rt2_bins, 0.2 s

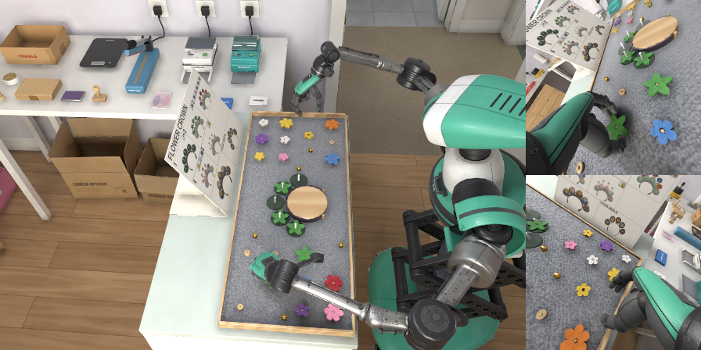R 519 -376 71, -19 22 -96, 98 15 -16, 50, tips 15 14 124, 24 79 125, 6 79 125, -10 40 66, -22 39 59. L 598 274 27, -1 0 -100, -53 85 0, 49, tips 14 -14 124, 24 -78 125, 6 -79 125, -10 -40 66, -22 -39 60. Base. Camera 515 883 1190, 10 -64 -76, -99 -9 -5

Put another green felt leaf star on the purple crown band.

0 145 148 131 119 120 134 122 128 128 128 128 128 128 128 128 128 128 128 128 128 128 128 128 128 128 128 128 128 124 128 128 128 128 128 128 128 128 128 128 128 128 128 128 128 128 128 128
